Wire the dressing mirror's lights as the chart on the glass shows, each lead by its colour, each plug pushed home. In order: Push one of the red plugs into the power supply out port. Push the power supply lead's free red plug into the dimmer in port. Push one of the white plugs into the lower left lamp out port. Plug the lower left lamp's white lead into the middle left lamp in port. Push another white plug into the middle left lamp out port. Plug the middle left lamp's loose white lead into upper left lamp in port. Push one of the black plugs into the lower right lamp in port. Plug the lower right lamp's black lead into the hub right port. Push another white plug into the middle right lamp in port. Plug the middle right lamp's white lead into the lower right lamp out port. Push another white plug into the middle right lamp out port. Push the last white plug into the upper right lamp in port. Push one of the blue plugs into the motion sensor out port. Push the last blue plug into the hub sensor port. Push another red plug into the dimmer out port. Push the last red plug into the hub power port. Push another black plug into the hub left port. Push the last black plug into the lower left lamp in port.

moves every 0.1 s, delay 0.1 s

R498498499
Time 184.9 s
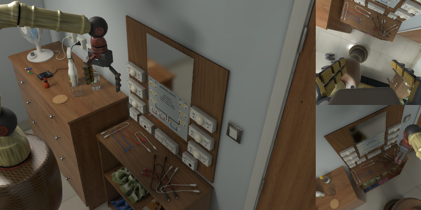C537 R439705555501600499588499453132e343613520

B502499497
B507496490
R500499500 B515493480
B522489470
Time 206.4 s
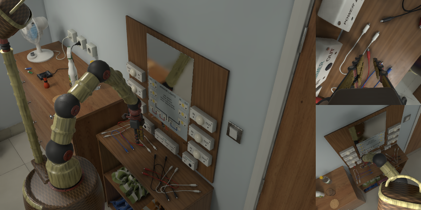C537 R467864645506600498468500405030e426711596

R500504498501499503492
R500509497501498505500
R501513497501499504500
R500514499
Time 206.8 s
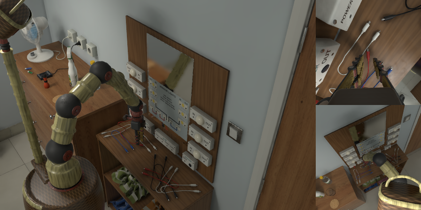C537 R467867644502600499469499405030e428712597

R499512499
R499508499
R500503499
hold
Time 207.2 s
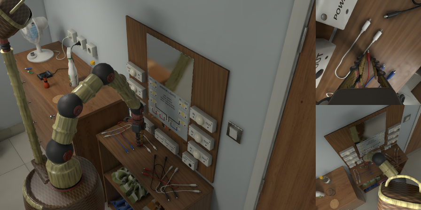C537 R467872645502600499469500405022e431716598

hold
R500501498500500501478
hold
hold
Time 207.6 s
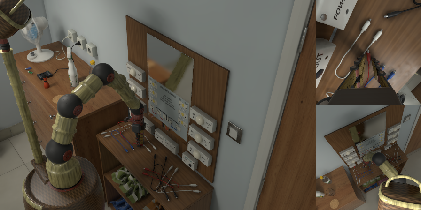C537 R467872645501600500469500405022e431716598

hold
hold
hold
hold
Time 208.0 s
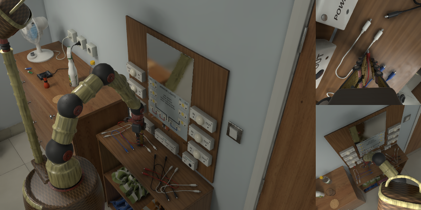C537 R468872645501600500469500405011e431716598

hold
hold
hold
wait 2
R499490497500499500500
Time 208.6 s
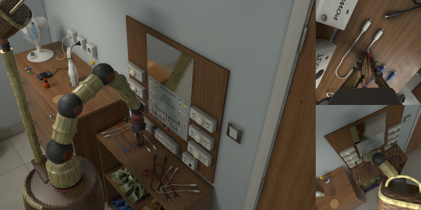C537 R468872645501600500469500405011e431716598

R498478497500497501500
R498466502504488502500
R498462507507479504500
R498462514509473504500
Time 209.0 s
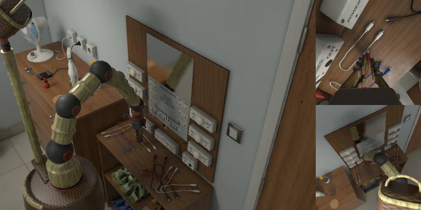C537 R467862645500600504481504402011e429711595

R498465522510471504500
R496469528511470503500
R494475530513469502500
R490488527514470501500
